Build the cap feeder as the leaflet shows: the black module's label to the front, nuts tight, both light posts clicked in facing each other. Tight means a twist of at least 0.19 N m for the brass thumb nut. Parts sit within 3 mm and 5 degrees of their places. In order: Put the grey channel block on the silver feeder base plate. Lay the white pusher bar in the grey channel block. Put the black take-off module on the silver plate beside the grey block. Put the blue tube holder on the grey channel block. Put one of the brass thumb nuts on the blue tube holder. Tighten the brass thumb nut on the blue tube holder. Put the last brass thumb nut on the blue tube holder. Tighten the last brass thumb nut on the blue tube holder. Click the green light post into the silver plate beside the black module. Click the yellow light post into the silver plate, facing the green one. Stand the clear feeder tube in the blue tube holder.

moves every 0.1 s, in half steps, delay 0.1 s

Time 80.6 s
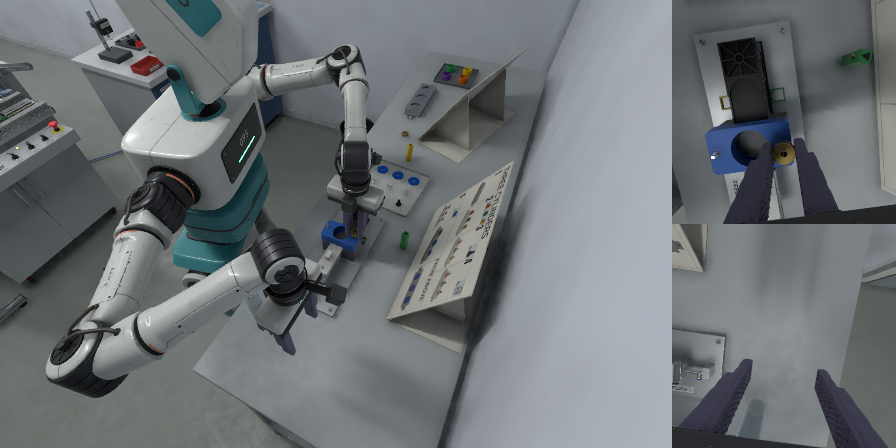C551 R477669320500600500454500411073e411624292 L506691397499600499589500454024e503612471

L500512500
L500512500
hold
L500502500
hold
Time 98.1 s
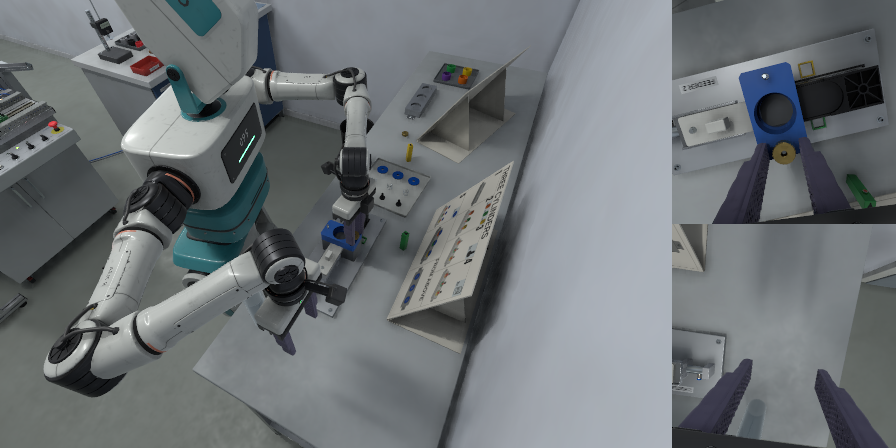C551 R477669320500600500454500411073e411623293 L506694397500600500545500590035e506627472

L500500500500384502500e498488502
L500500500500384500500
L500500500500384500500
L500500500500384500500
L500500500500384500500
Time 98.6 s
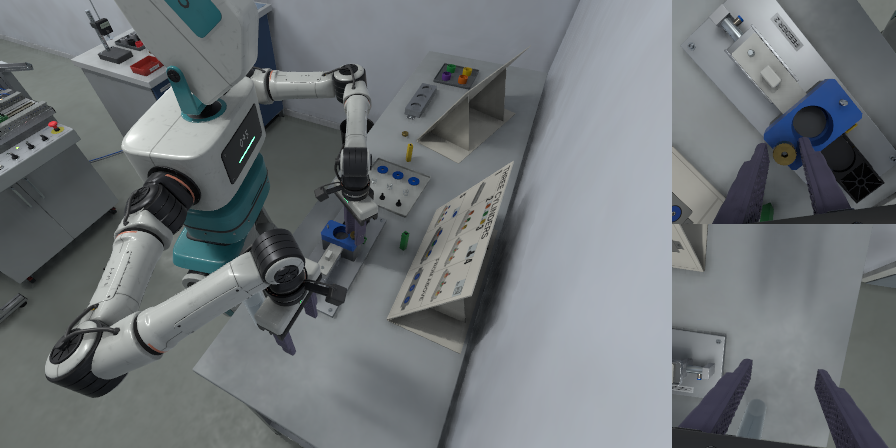C551 R477669320500600500454500411073e411623293 L506694397500600500440500580035e505624472

L500500500500384500500
L500500500500384500500
L500500500500384500500
L500500500500384500500
L500500500500384500500
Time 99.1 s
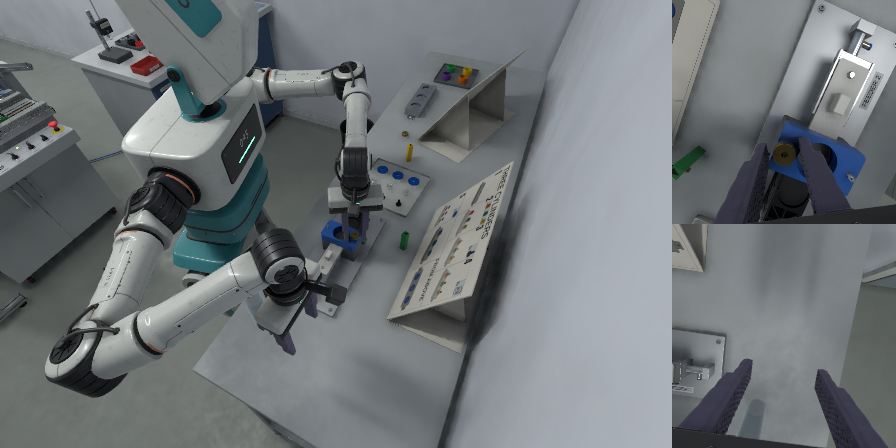C551 R477669320500600500454500411073e411623293 L506694397500600500402500482035e505623472

L500500500500384500500
L500500500500384500500
L500500500500384500500
L500500500500384500500
L500500500500384500500
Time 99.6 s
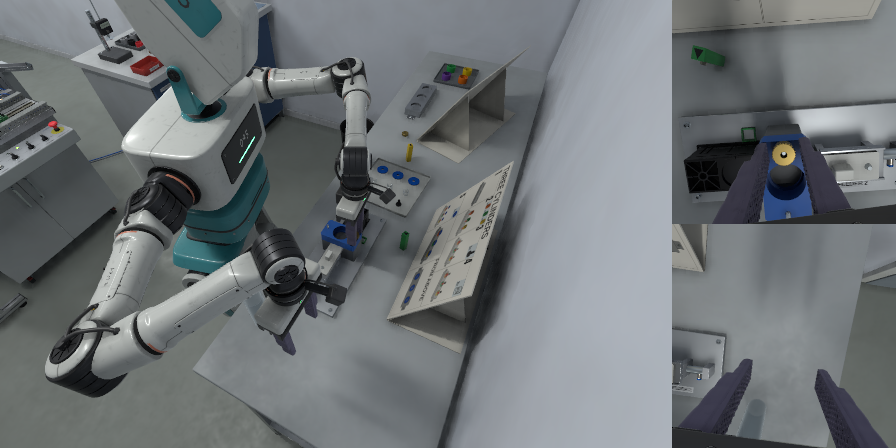C551 R477669320500600500454500411073e411623293 L506694397500600500471500404035e505620472

L500500500500384500500e497482495
L500500500500384500500
L500500500500384500500
L500500500500390502465
L500500500500416502500
